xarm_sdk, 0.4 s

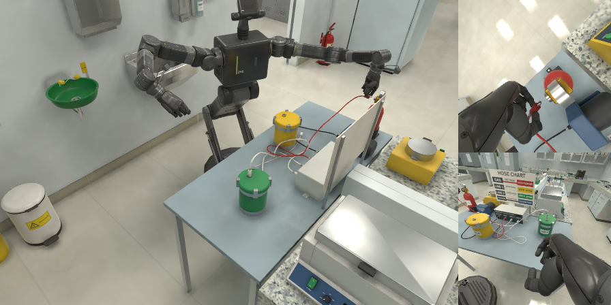R 399 -472 310, -18 49 -85, 94 34 0, 15, tips 18 26 107, 17 68 108, 6 44 75, -10 40 66, -21 39 59. L 514 492 215, 15 -63 -76, 27 -72 64, 3, tips 18 -34 106, 18 -58 109, 7 -45 62, -10 -43 55, -22 -42 50. Base. Camera 1627 -799 1126, -70 31 -64, 40 91 0
right.set_servo_cartesian([399.2, -471.6, 310.1, -179.7, -31.8, 109.8])
right.set_gripper_position(134)
right.move_thumb(17.5, 25.9, 106.6)
right.move_index(17.2, 68.5, 108.2)
right.move_middle(6.4, 43.6, 74.8)
right.move_ring(-9.8, 40.1, 66.2)
right.move_little(-21.3, 39.0, 59.4)
left.set_servo_cartesian([514.1, 492.1, 215.0, 139.9, 3.5, 17.9])
left.set_gripper_position(22)
left.move_thumb(17.7, -34.0, 106.2)
left.move_index(18.5, -57.6, 108.6)
left.move_middle(6.7, -45.5, 61.8)
left.move_ring(-9.9, -43.5, 55.1)
left.move_little(-22.3, -42.5, 49.8)
base.move(0.0, 0.0, 0.0)

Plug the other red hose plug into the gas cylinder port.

right.set_servo_cartesian([399.3, -471.4, 310.2, -179.8, -31.7, 109.9])
right.set_gripper_position(136)
right.move_thumb(17.4, 26.1, 106.6)
right.move_index(17.2, 68.4, 108.2)
right.move_middle(6.4, 43.6, 74.7)
right.move_ring(-9.8, 40.1, 66.0)
right.move_little(-20.7, 39.1, 59.1)
left.set_servo_cartesian([514.3, 492.6, 214.8, 139.8, 3.6, 17.9])
left.set_gripper_position(0)
left.move_thumb(18.1, -42.5, 101.9)
left.move_index(20.5, -47.4, 102.4)
left.move_middle(6.8, -45.2, 61.8)
left.move_ring(-10.0, -43.3, 55.4)
left.move_little(-22.2, -42.4, 50.9)
base.move(-0.1, -0.1, 0.0)
